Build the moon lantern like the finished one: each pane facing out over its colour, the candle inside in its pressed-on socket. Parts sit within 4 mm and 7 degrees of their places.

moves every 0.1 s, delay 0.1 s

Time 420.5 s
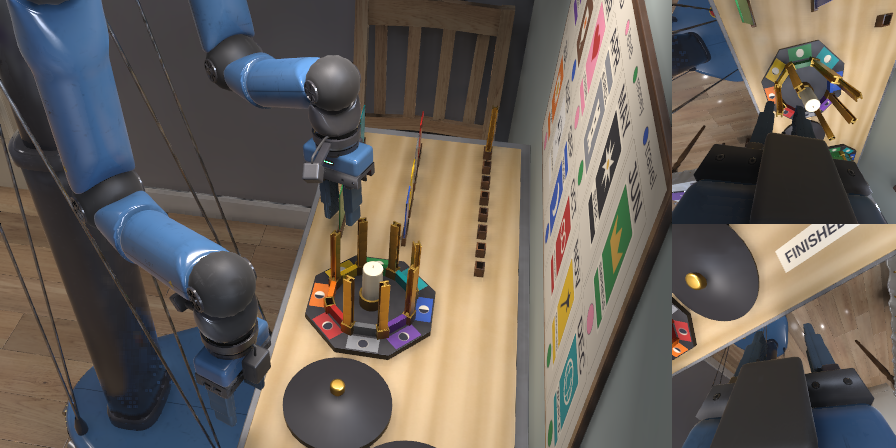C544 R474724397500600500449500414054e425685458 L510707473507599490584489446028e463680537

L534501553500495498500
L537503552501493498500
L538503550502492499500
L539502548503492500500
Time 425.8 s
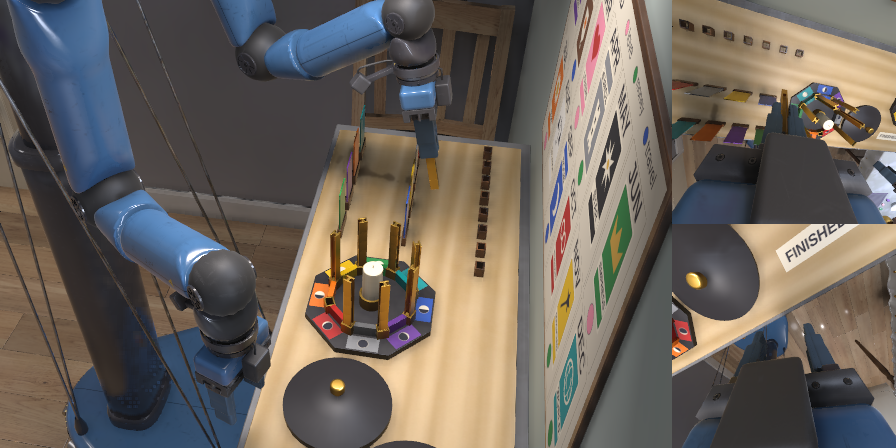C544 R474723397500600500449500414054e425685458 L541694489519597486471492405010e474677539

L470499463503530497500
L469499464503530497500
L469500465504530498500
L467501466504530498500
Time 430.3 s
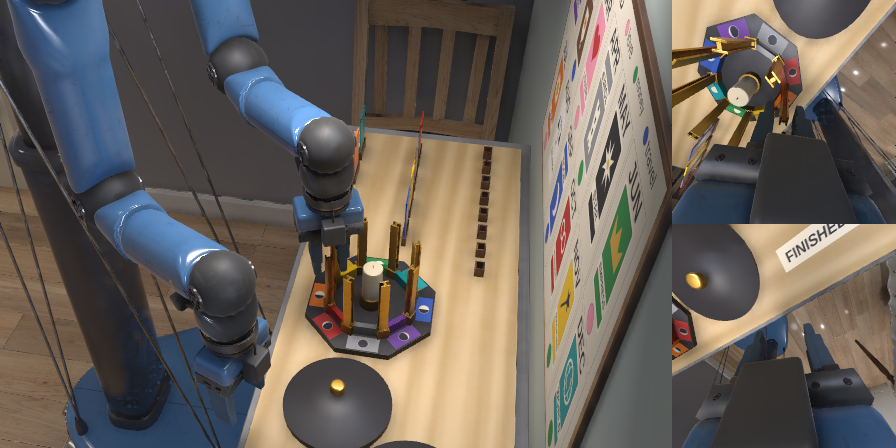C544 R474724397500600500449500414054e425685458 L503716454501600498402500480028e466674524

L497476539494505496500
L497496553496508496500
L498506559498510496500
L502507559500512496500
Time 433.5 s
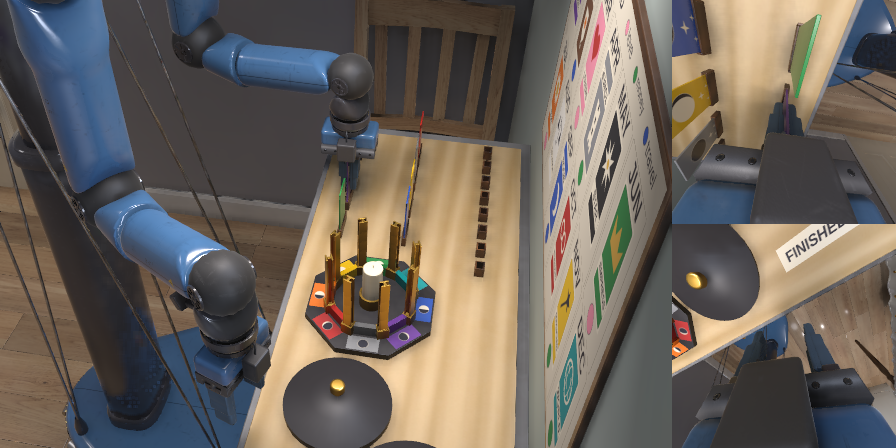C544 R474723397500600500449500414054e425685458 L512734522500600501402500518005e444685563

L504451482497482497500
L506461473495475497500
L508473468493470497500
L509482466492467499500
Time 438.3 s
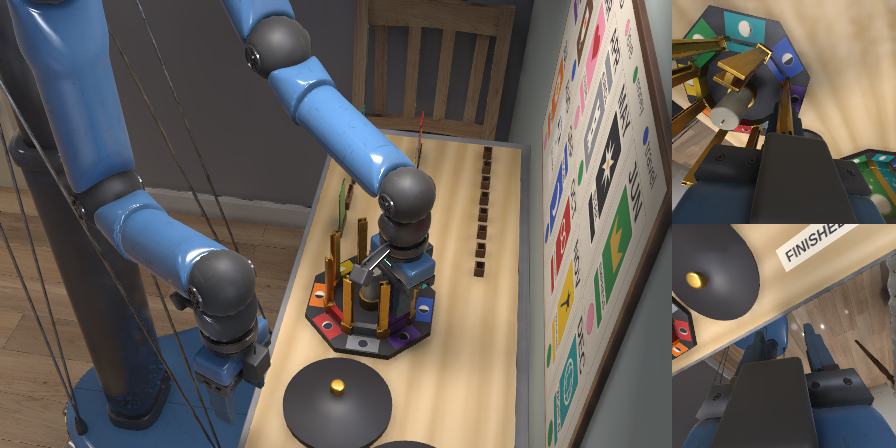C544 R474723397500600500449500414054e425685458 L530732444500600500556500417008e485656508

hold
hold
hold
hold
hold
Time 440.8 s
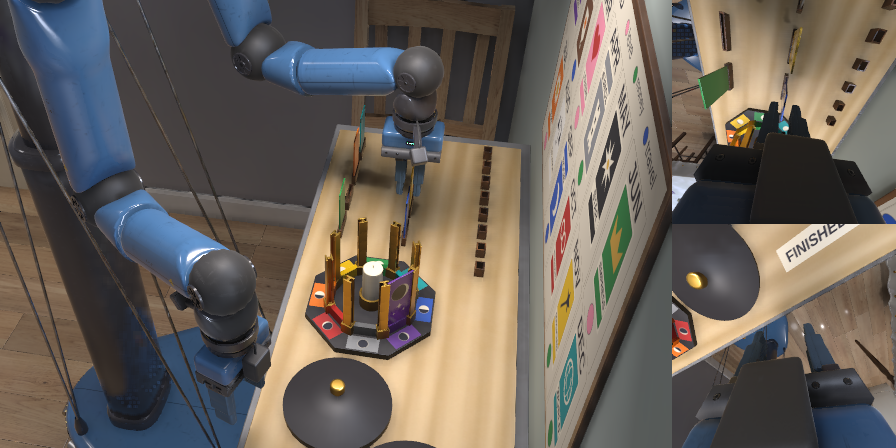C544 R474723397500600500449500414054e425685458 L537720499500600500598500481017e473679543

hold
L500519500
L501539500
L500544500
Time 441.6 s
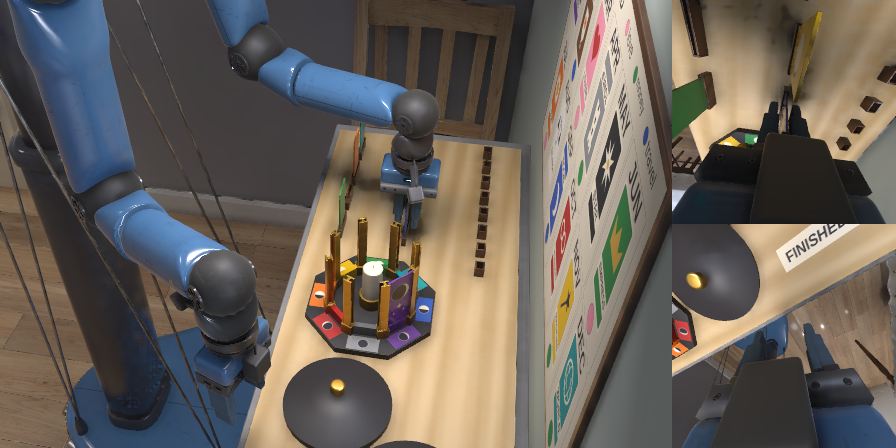C544 R474724397500600500449500414054e425685458 L537739499500600500598500481017e472679544

hold
hold
hold
hold
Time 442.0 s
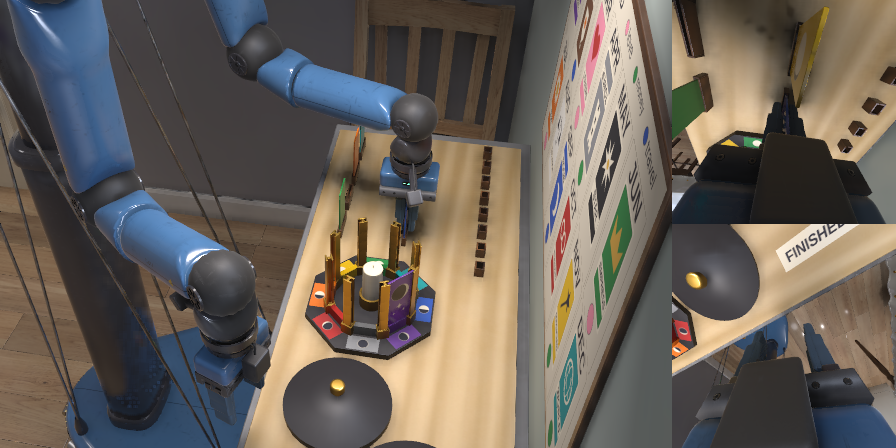C544 R474724397500600500449500414054e425685458 L537740499500600500598500481006e471679544

L500496500
L500480499
L500464499500504500500
L500459497499515500500
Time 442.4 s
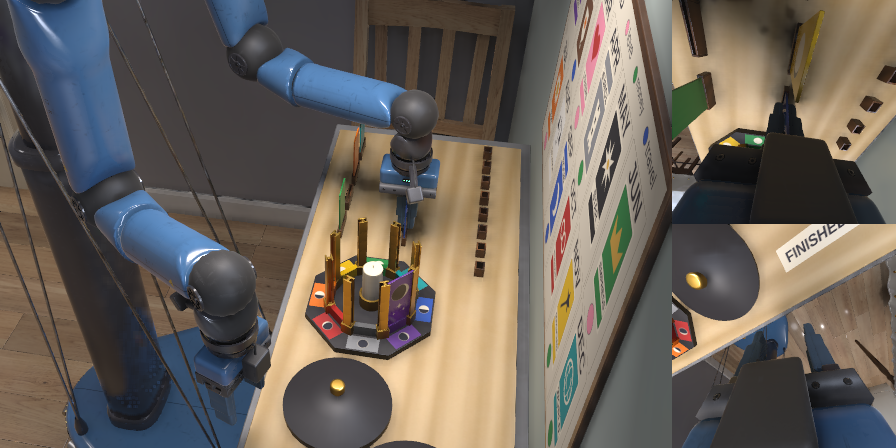C544 R474724397500600500449500414054e425685458 L537736499500600500598500481005e471680544

L500464495499527500500
L500472494500533501500
L499479493500534501500
L500483492499534500500
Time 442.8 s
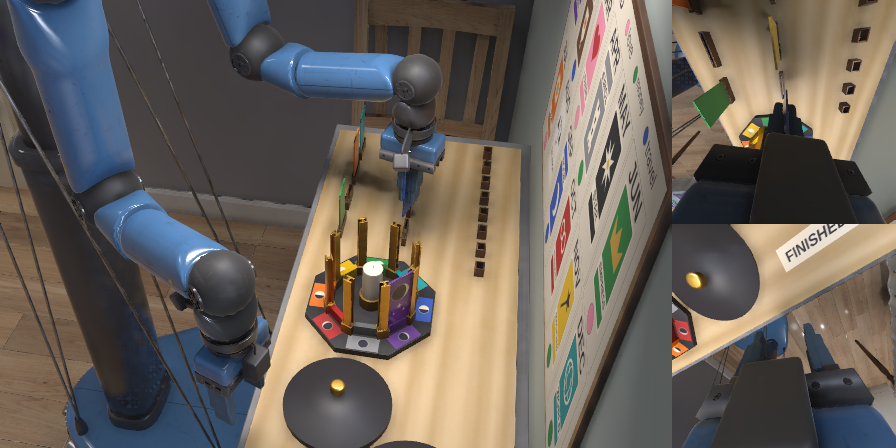C544 R474723397500600500449500414054e425685458 L537721497500600499586499448005e473679543

L500486491499535500500
L499488489499535500500
L499490487499534499500
L500491485498534499500
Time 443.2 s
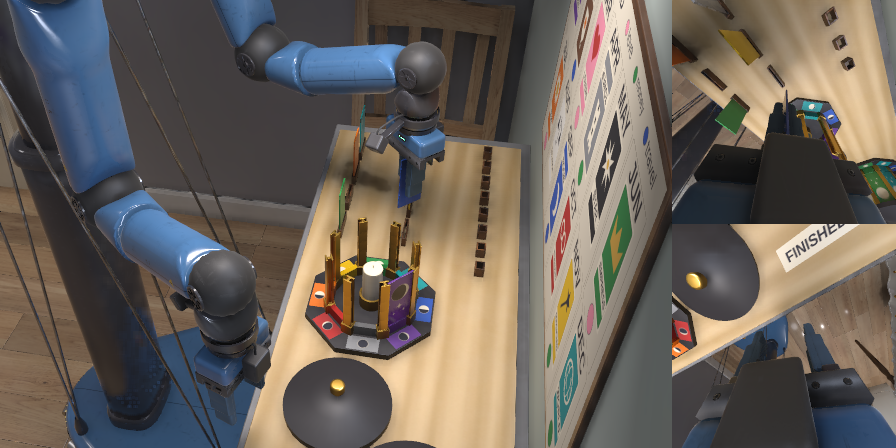C544 R474724397500600500449500414054e425685458 L537714493499600498548498412005e475677540

L500492485498535499500
L500492485499535499500
L500492485499534499500
L500492485499534499500
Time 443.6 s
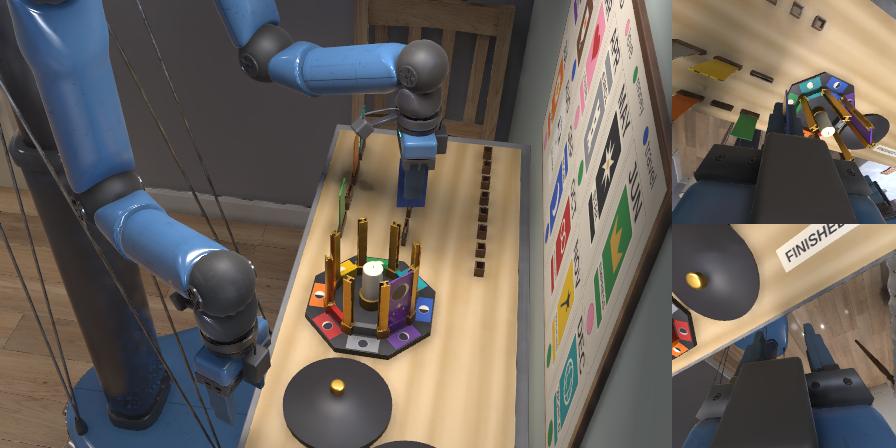C544 R474724397500600500449500414054e425685458 L537710485499600496490496401005e478675535

L500493485498535498500
L499494485498535498500
L499494484499534498500
L500494484499534498500
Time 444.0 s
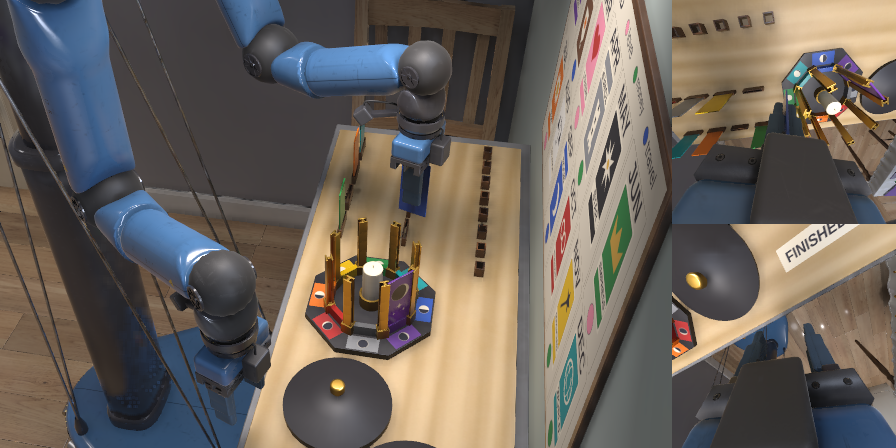C544 R474724397500600500449500414054e425685458 L537708479499600494447494416005e480673533

L500495484498534498500
L500495484498535498500
L500495483498535497500
L500495481498534497500
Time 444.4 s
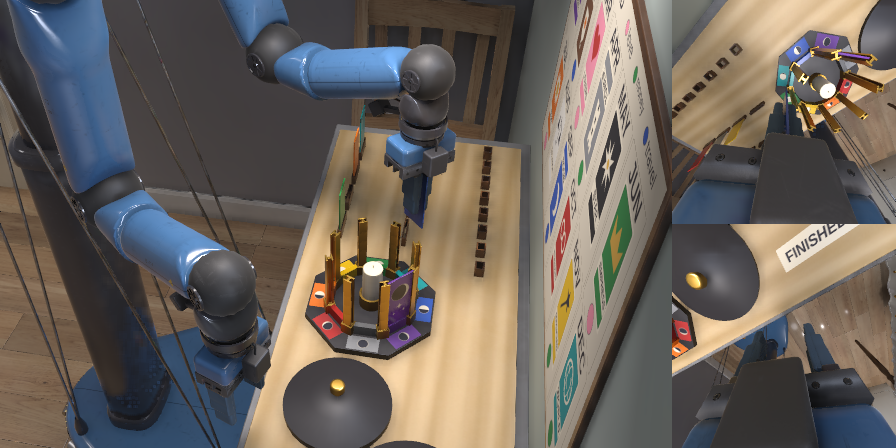C544 R474724397500600500449500414054e425685458 L537705472498600492411495454005e482671529

L499496480499534497500
L499496475499531497500
L500496471498526498500
L500500475499517499500
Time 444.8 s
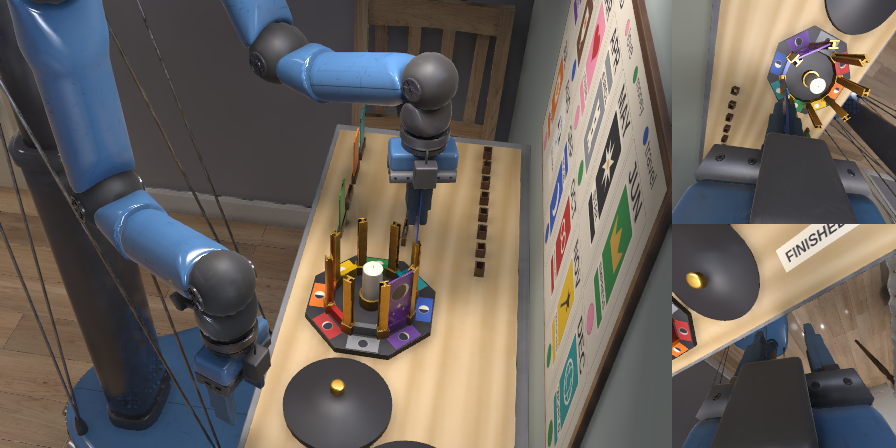C544 R474723397500600500449500414054e425685458 L537703461498600491400499508005e485665521

L500506483500507499500
L500505491
hold
hold
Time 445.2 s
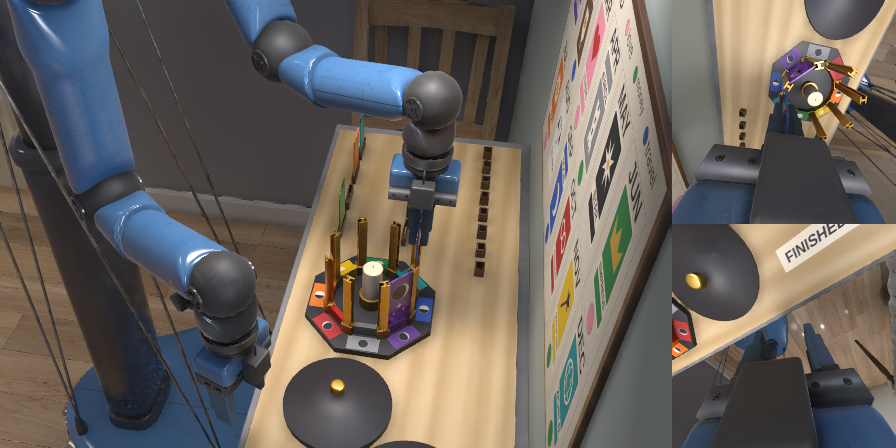C544 R474724397500600500449500414054e425685458 L537705454498600491402500519005e485663518

hold
hold
hold
hold
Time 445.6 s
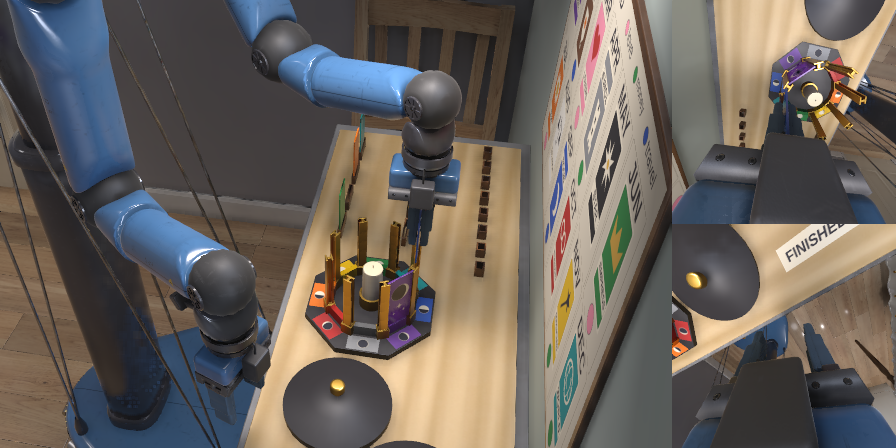C544 R474724397500600500449500414054e425685458 L537705454498600491402500518005e485663518

L500501501
L500503501499500500500
L500504502
L500504502
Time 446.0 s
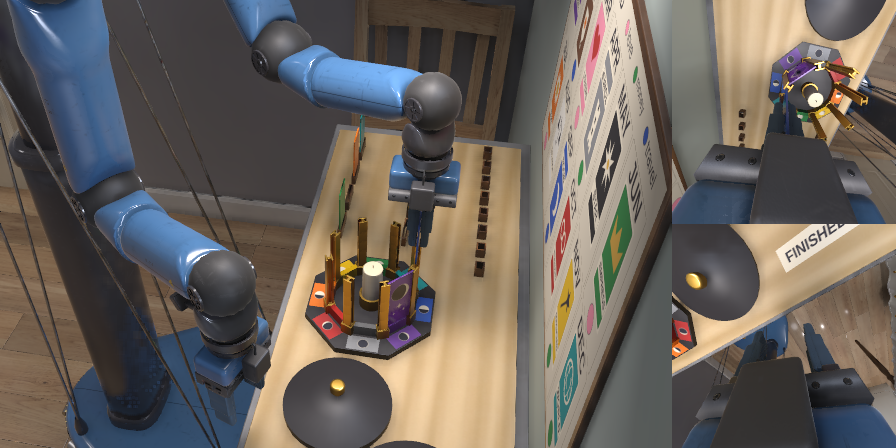C544 R474724397500600500449500414054e425685458 L537706455498599490402500518005e485664519

L500505501
L500505500501501500500
L500504500
L500502499501500500500
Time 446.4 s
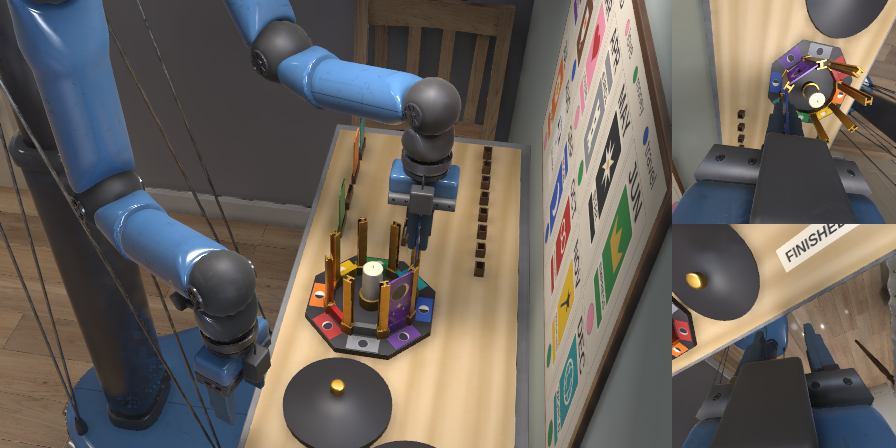C544 R474724397500600500449500414054e425685458 L537708455498600491402500519005e485664519

hold
hold
L499514499505500499500
L499528498509500498500
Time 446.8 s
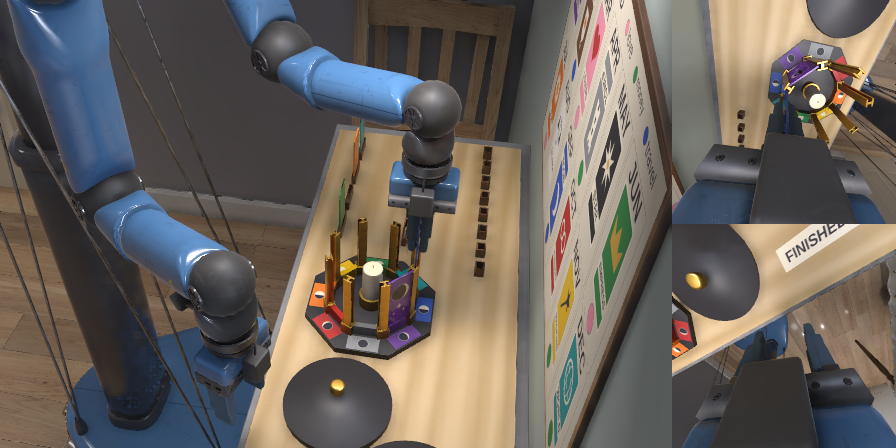C544 R474724397500600500449500414054e425685458 L537709455498600492402500519005e485664519

L499535498
L500536499
L500534501500500500500
L500527501
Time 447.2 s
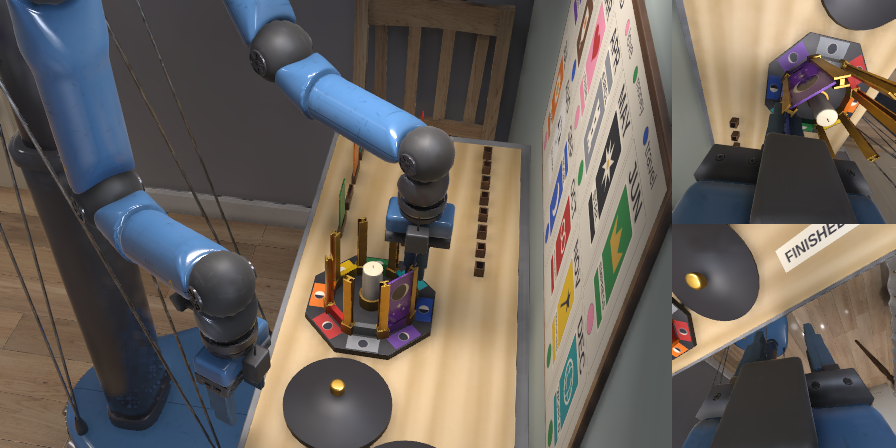C544 R474724397500600500449500414054e425685458 L536725454500600500402500519005e485662516

L500518501
L500510500500500500512
hold
hold
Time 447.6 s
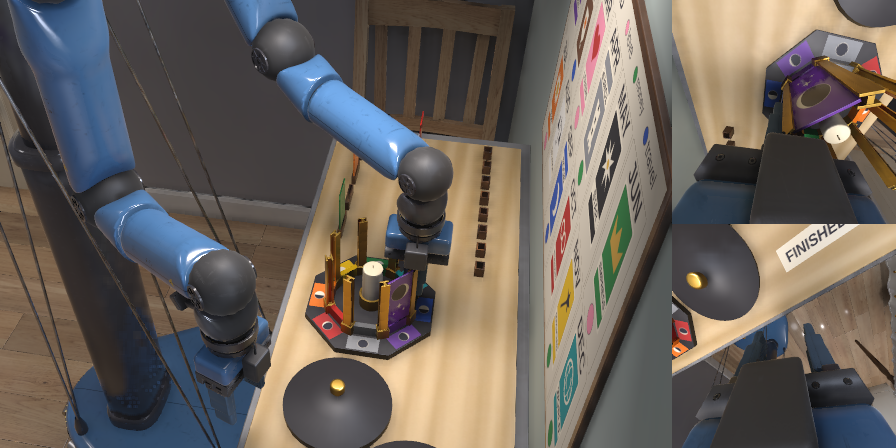C544 R474723397500600500449500414054e425685458 L537732454499600500402499519006e486661515

hold
hold
hold
hold
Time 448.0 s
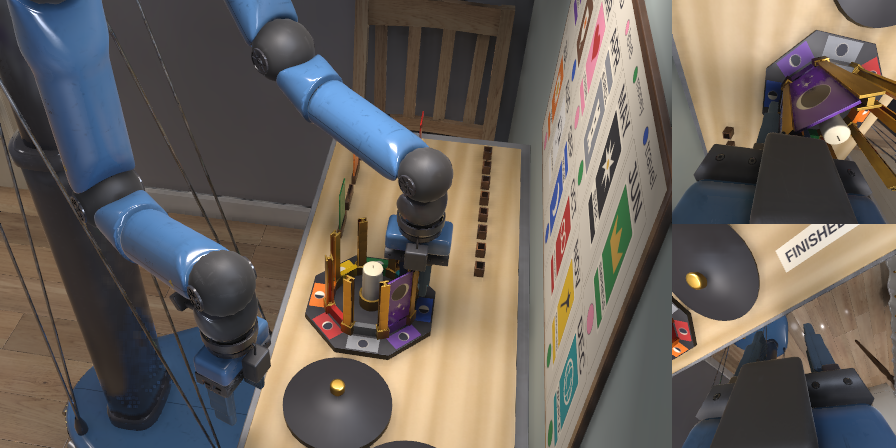C544 R474724397500600500449500414054e425685458 L536732454499600500402499519017e486661515

hold
hold
hold
L500480500
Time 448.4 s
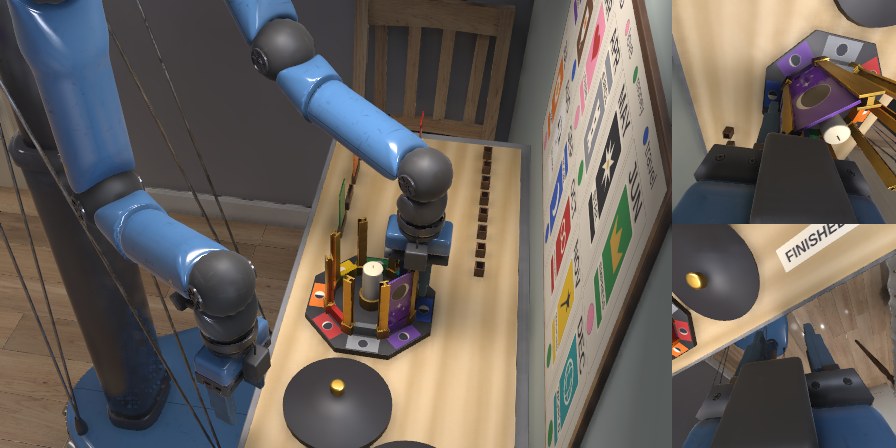C544 R474724397500600500449500414054e425685458 L536732454499600500402499519017e486661515

L500459501
L501446503
L502445510
L508458527
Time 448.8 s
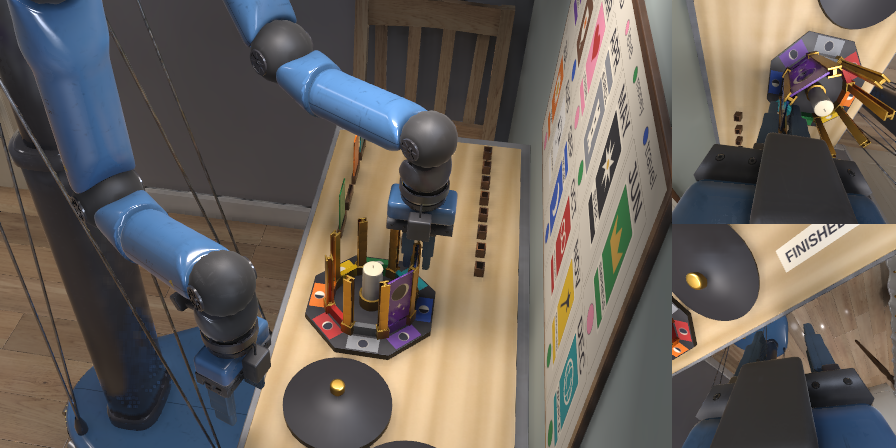C544 R474724397500600500449500414054e425685458 L537714455500600500402500519017e485662516

L513477545
L515494556
L515505560500500500500
L512509562500500499500
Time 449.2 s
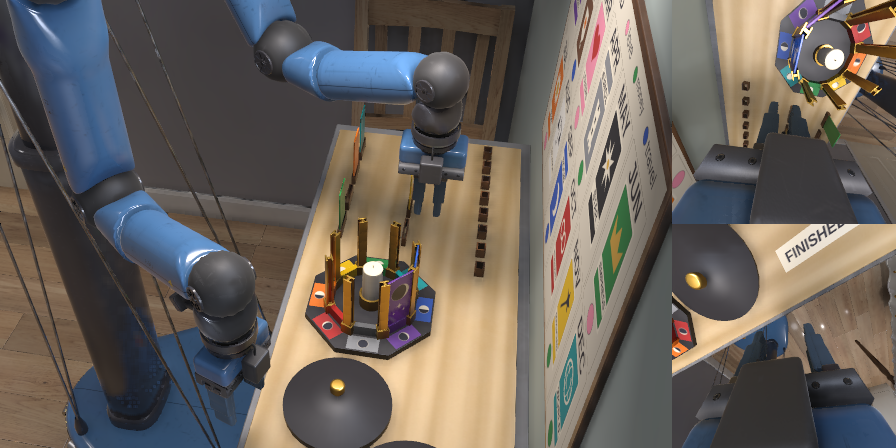C544 R474724397500600500449500414054e425685458 L542706475500600499402500519017e485667525

L509509561500500498500
L505509561499500498500
L503509561499500497500
L501509561
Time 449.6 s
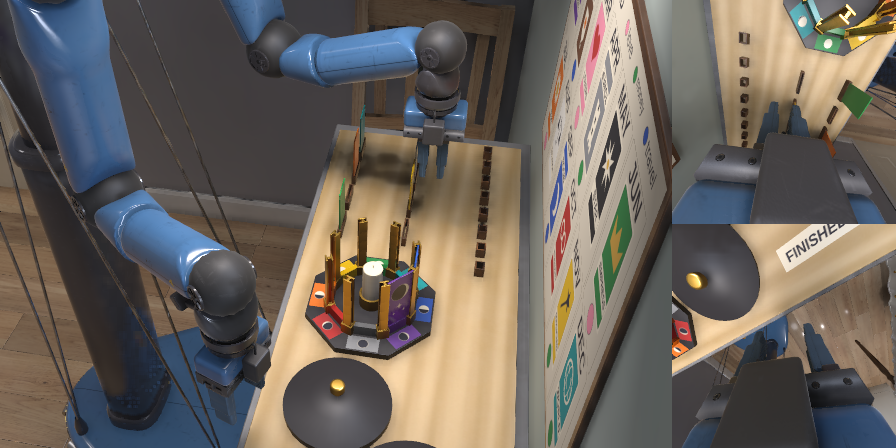C544 R474724397500600500449500414054e425685458 L546710502502600497402503519017e480675540

L498509560501500499500
L496509558
L495510553502500501500
L496514537502500503500
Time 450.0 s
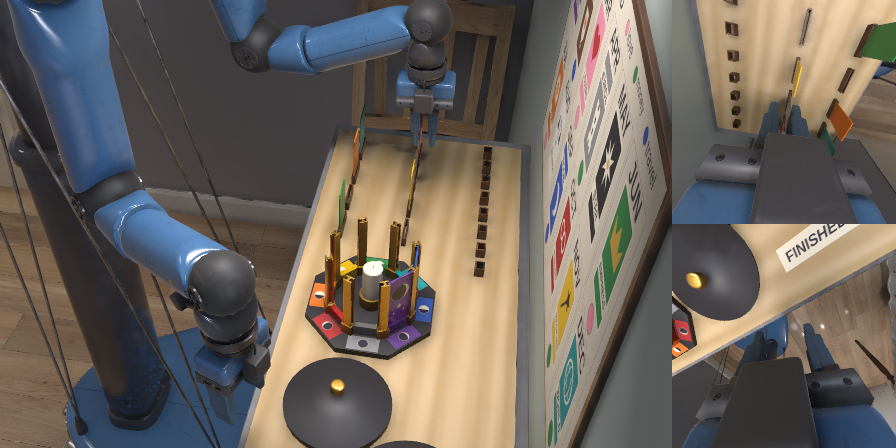C544 R474723397500600500449500414054e425685458 L545715530504600498402504519017e470681554

L497517519502500504500
L498512506
L500504501
hold
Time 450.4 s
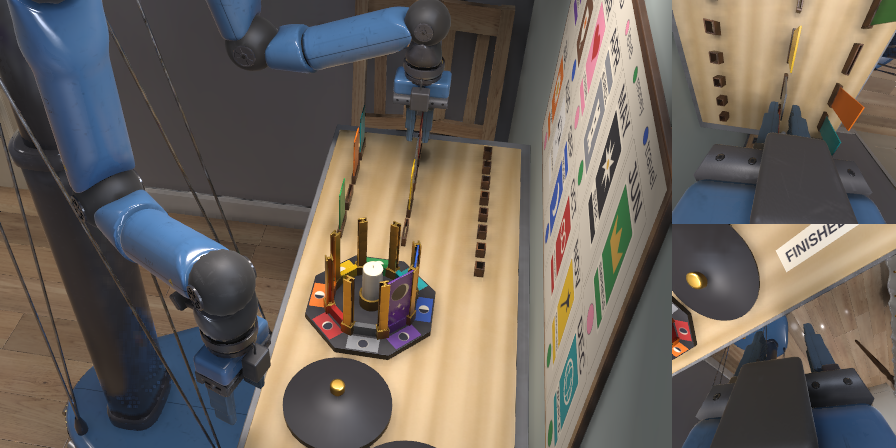C544 R474723397500600500449500414054e425685458 L544720535500600499402500519017e469682556

L500500500
L499503500
L500520500
L501537500501499500500
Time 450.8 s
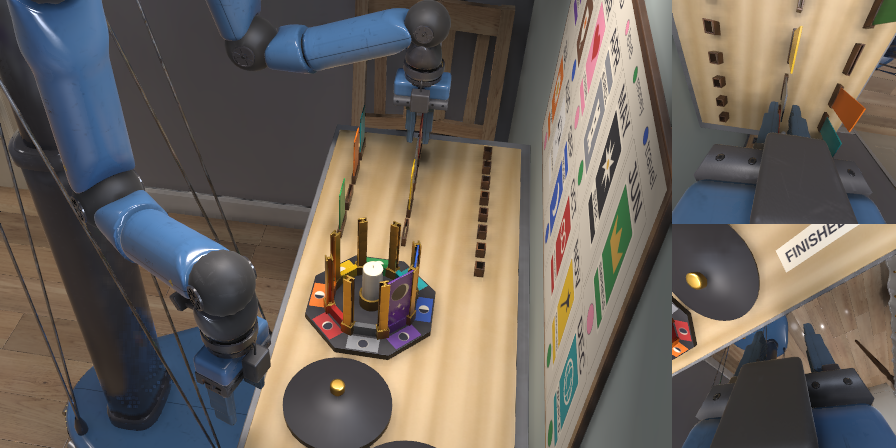C544 R474723397500600500449500414054e425685458 L544723535500600500402500519017e469682556

L500542500
L500537500500500500500
L500525500
L500512500500500499482
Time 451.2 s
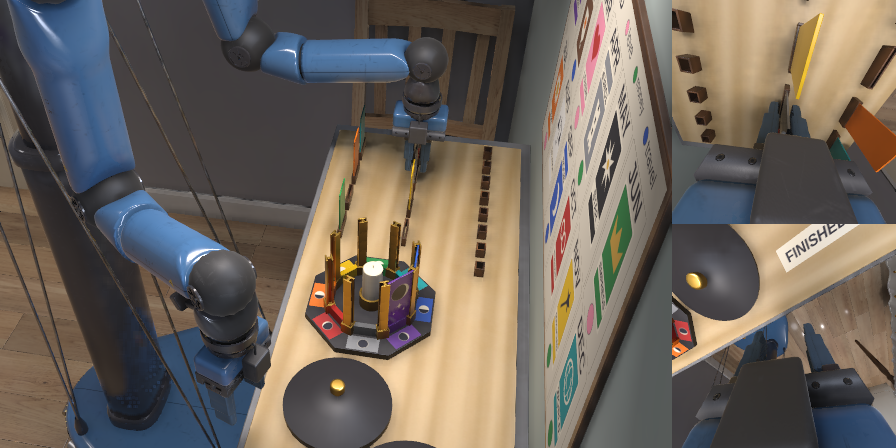C544 R474724397500600500449500414054e425685458 L544739535499600500402499519017e467682556

hold
L499500500500500500500
hold
hold
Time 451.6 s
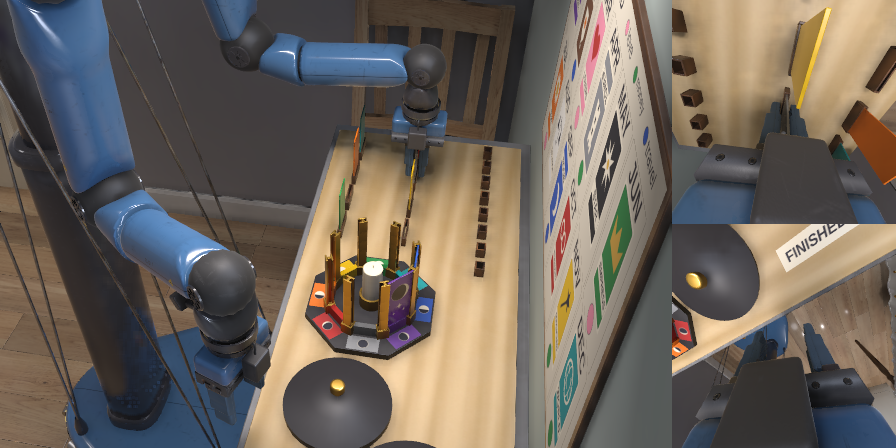C544 R474723397500600500449500414054e425685458 L544740535500600500402500518007e467682556

hold
L500496500
L500479499
L501461498500499500500
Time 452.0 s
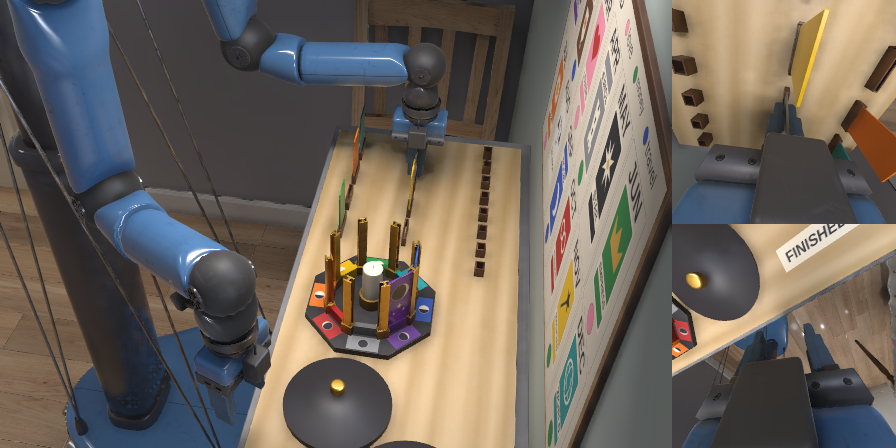C544 R474724397500600500449500414054e425685458 L544738535500600500402500518005e467682556

L501449491500494499500
L501447482499487499500
L502458468498480498500
L502472456496474496500
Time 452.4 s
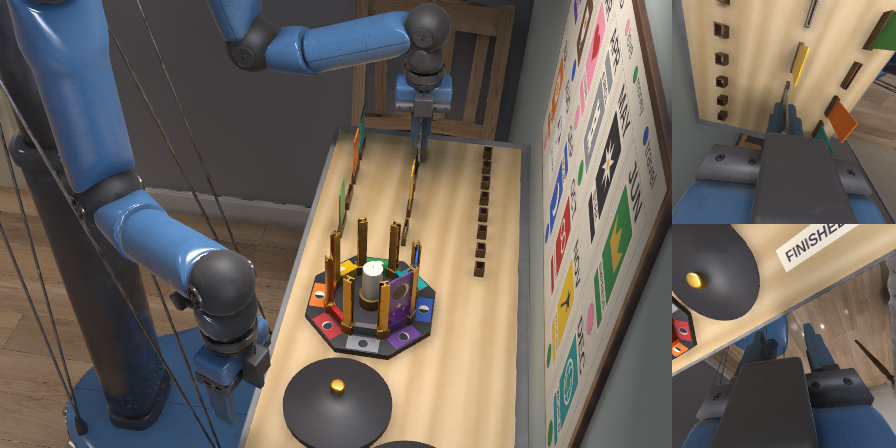C544 R474723397500600500449500414054e425685458 L545716527503600499400503500005e471681553

L498481451495471497500
L494486450495470499500
L490488451495470500500
L488490451495470501500
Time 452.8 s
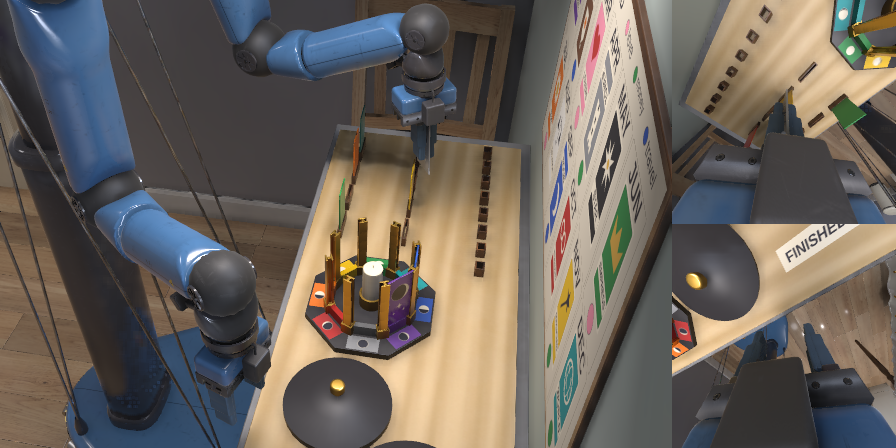C544 R474724397500600500449500414054e425685458 L543709508507600496408505462005e473680548

L487491452494469502500
L486491452495469504500
L484492452496469505500
L483493452496470505500
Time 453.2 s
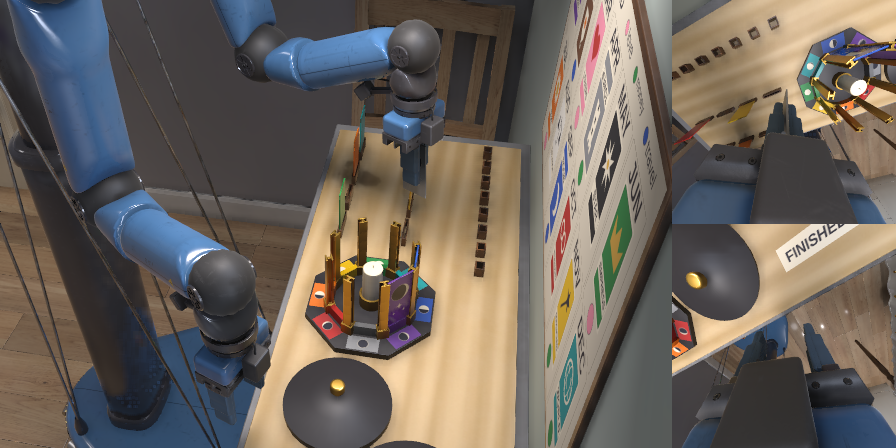C544 R474723397500600500449500414054e425685458 L537705487506600492435498424005e475677539

L481494451498471506500
L479493450500473507500
L478493448502479507500
L477494447504486507500
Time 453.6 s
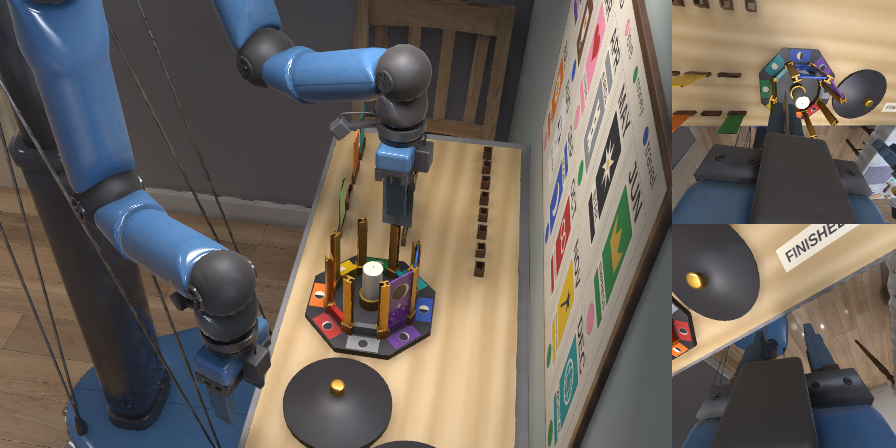C544 R474723397500600500449500414054e425685458 L528703465500600492472493404005e478672528

L477496449506493507500
L479499454507498507500
L486506468
L492512483501500501500
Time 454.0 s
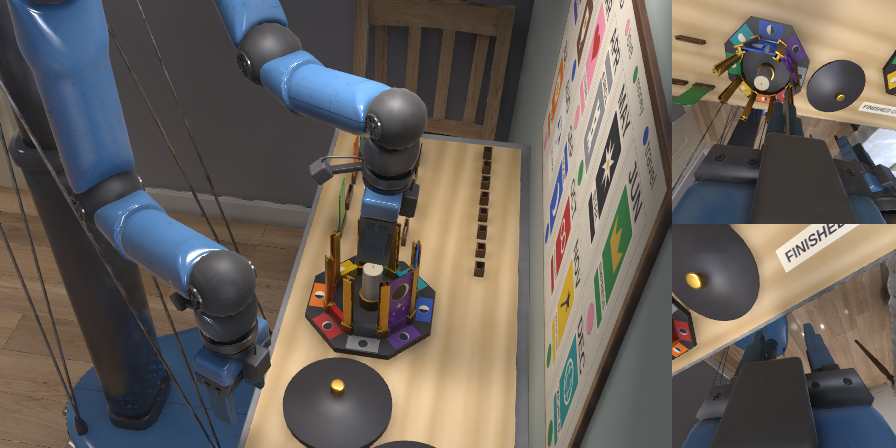C544 R474724397500600500449500414054e425685458 L519702444490600502481500402005e481660510

L497510494
hold
hold
hold
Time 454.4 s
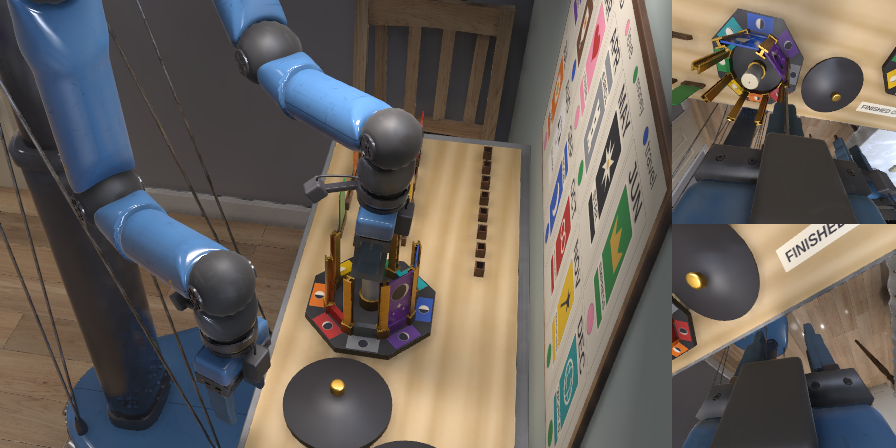C544 R474723397500600500449500414054e425685458 L517705441490599502481500402005e481657507

hold
hold
hold
L499502501
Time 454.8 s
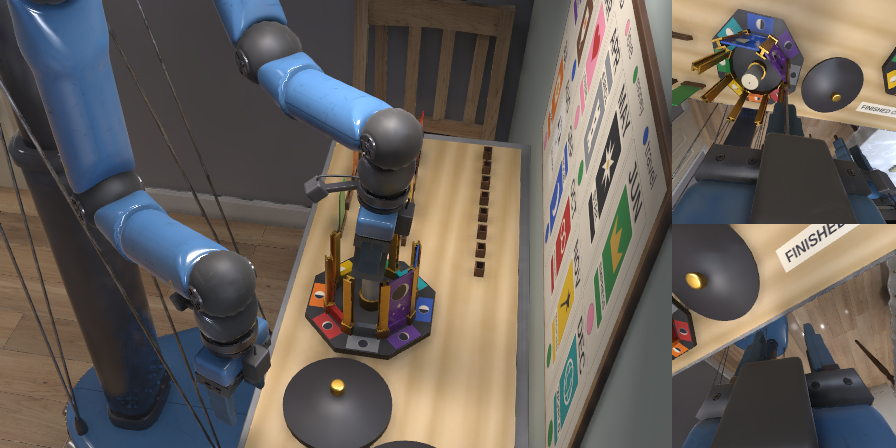C544 R474724397500600500449500414054e425685458 L518705441490599502481500402005e481658507

L500504501
L501505500
L502504500
L501504500
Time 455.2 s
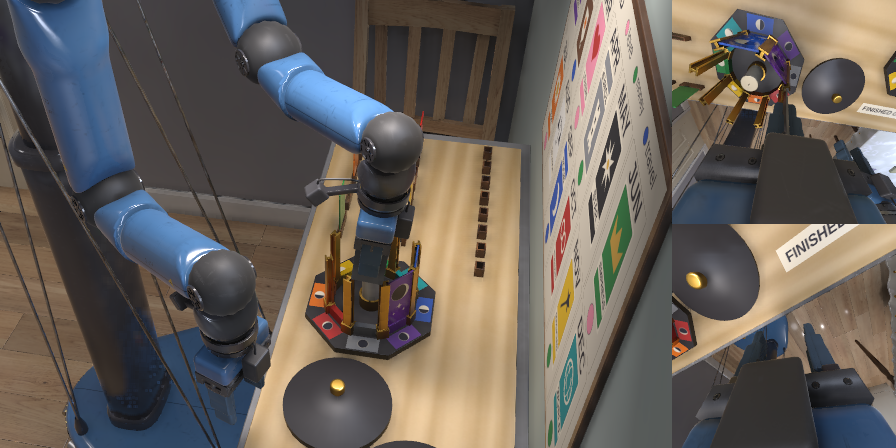C544 R474723397500600500449500414054e425685458 L518707441490599502481500402005e481658507

L500505500500500499500
L499504500
L499502500499500499500
hold
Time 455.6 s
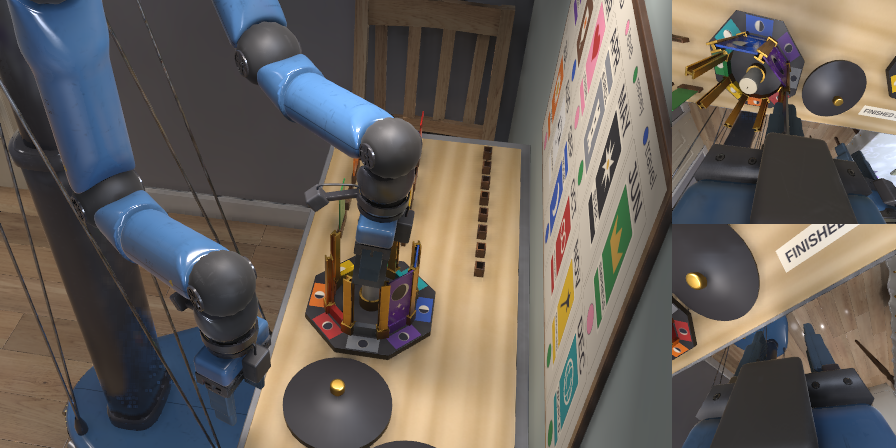C544 R474724397500600500449500414054e425685458 L518709441491600502481500402005e480658507

hold
L499513501500500495500
L498527501499500491500
L497536501
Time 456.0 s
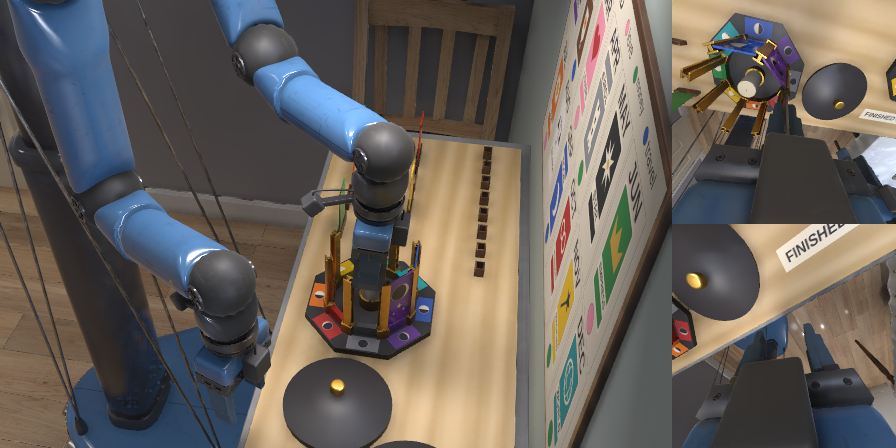C544 R474724397500600500449500414054e425685458 L518713441496600501481500402005e479660508

L499537500499500498500
L500533500
L500527500
L500518500
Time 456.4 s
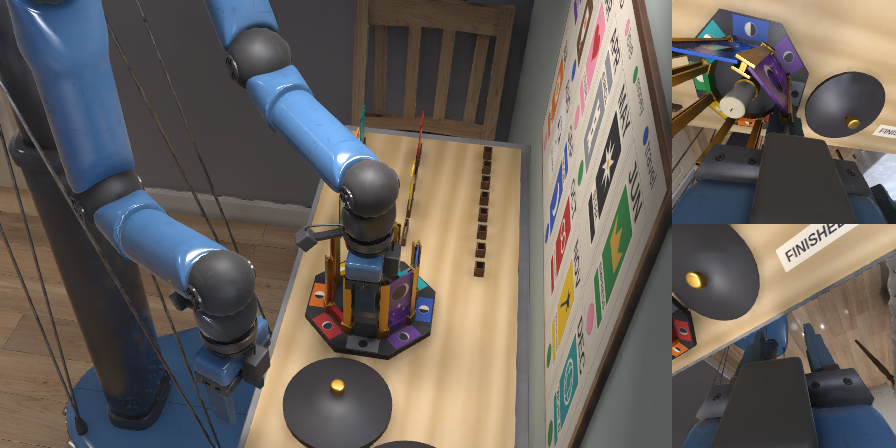C544 R474723397500600500449500414054e425685458 L517728441500600500481500402005e477662510

L500510500500500500512
L500504500
hold
hold
